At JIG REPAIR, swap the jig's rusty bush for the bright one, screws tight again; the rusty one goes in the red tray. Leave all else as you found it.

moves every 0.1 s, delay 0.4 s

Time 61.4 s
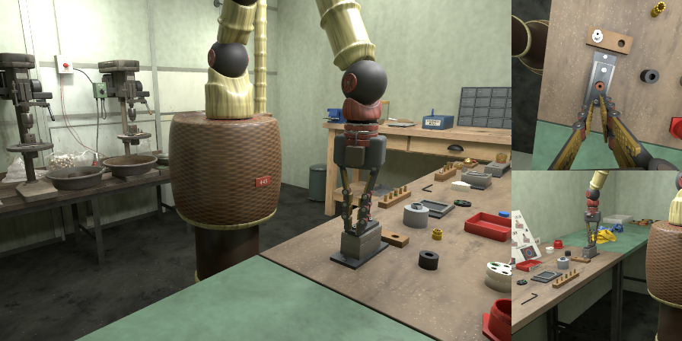C514 R552566415500600500581500441014e521411468

R500499504500559500493
R500498503500554500500
R501498503500545500500
R500498502500527500500
hold
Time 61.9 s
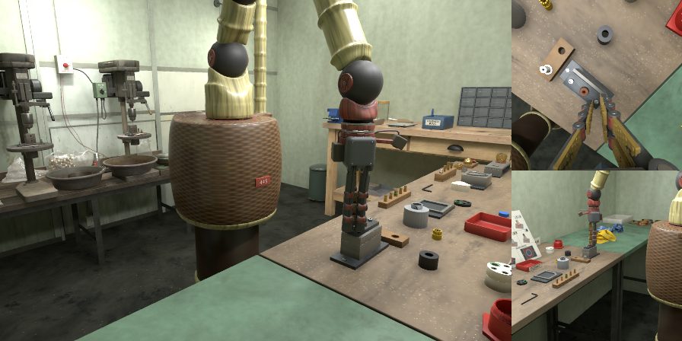C514 R552566417500600500472500404014e521410468

hold
hold
R499499500500500499497
hold
hold
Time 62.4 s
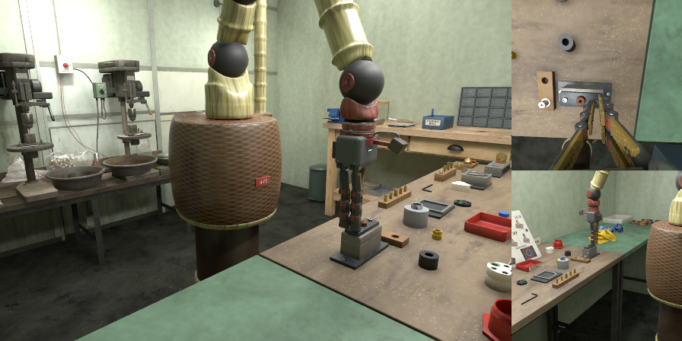C514 R552566418500600500435500424008e521410469

R499499499499475501500
R498499498499450501500
R498499497500440500500
R499499497500440500500
R500499497499440500500
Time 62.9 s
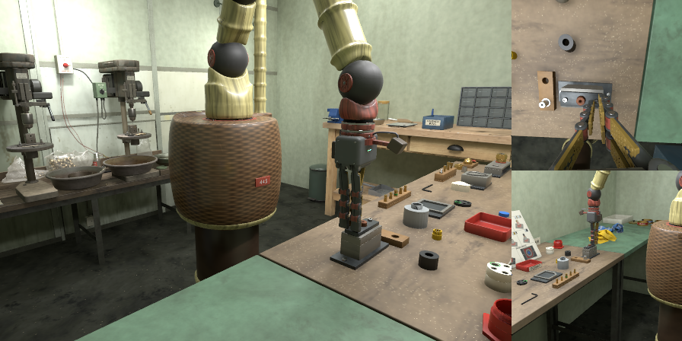C514 R552566418500600501438501422008e521410469

R501499497499440500500
R501499497499439500500
R502499498499441500500
R502499498499447500500
R502499499499457500505
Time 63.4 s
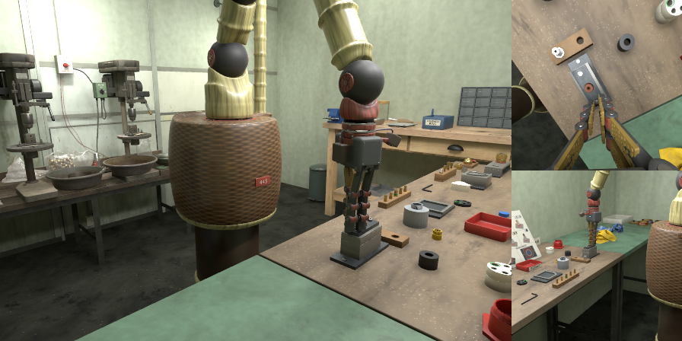C514 R552566416500600500541500409008e521411468

R501499499499474500500
R500499500500493500500
R498499500500522500500
R497499501500547500500
R496499503500559500500
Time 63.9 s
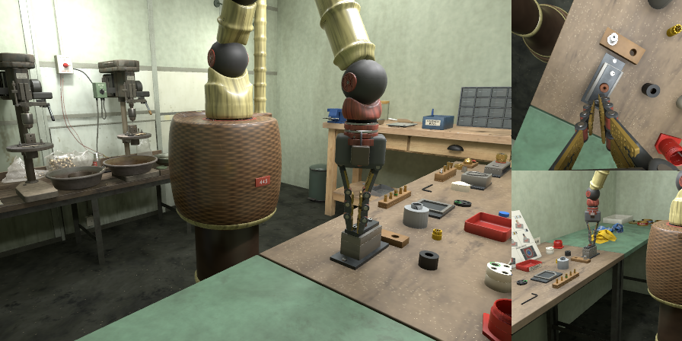C514 R553566415500600500598500478008e521411468

R497498504499561499500
R497498504499560499500
R498498504500560500500
R499498504501560500500
R500499504500559499494
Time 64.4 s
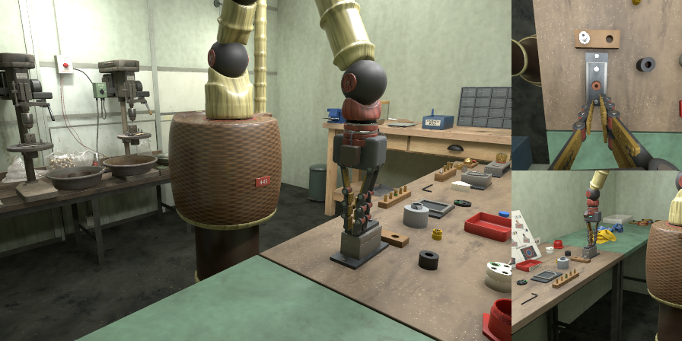C514 R552566416500600500557500418013e521411468

R500499504500553499500
R500498503500544500500
R500498502500526500500
R500498501500506500500
R499499500500478500500
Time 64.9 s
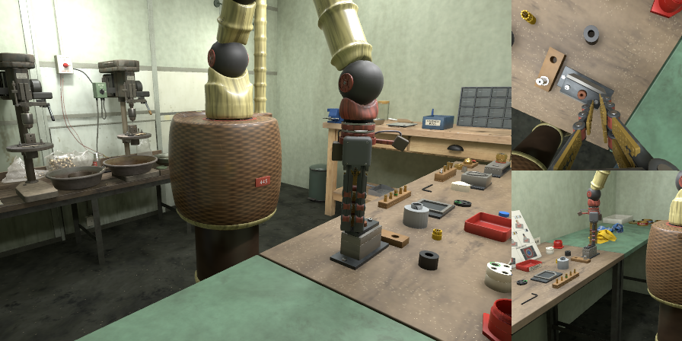C514 R552566417500600500463500407013e520410469

R498499498500454500500
R498499497500442500500
R499499497499440500497
R500499497499439500500
R501499497499439501500
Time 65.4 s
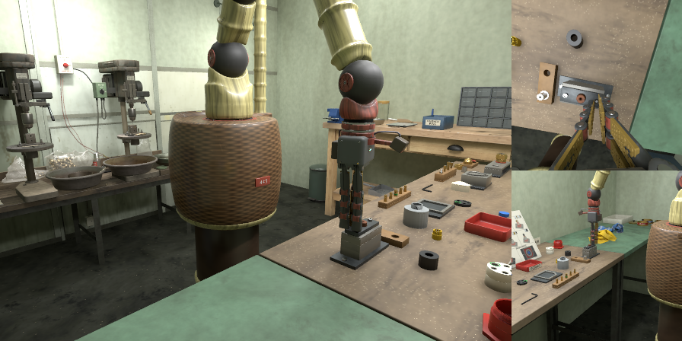C514 R552566417500600500455500411008e521410469

R501499497499440501500
R502499498500441500500
R502499498500447500500
R502499499499457500505
R501499500499474500500
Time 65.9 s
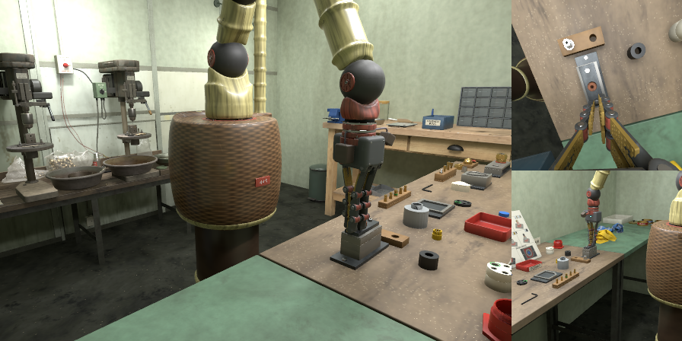C514 R552566416499600500568500427008e521411468

R500499500500493500500
R498499500500522499500
R497499501500547499500
R496498503500558500500
R497498503500560500500
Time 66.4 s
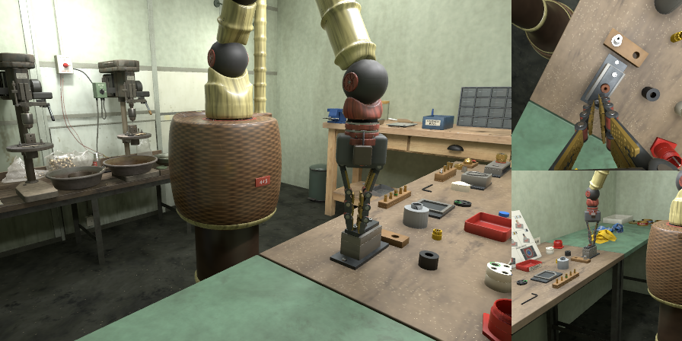C514 R553566415499600500598501481010e521411468

R498498504500561500500
R498498504500561500500
R499498504500560500500
R500499504499559499494
R500499504499553499500
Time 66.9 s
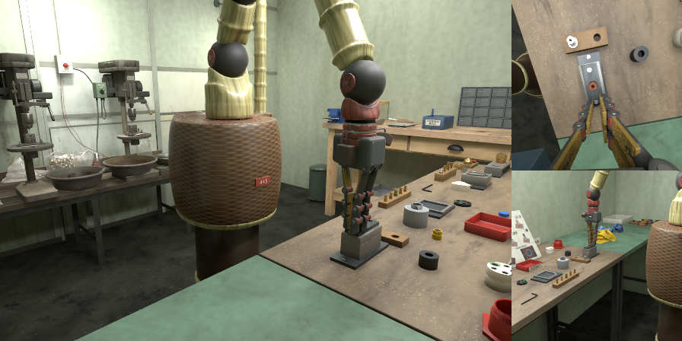C514 R552566416500600501548501412013e521411468

R500499504500543500500
R500498502501526500500
R500499501500507500500
R499499500500478500500
R498499498500453500500
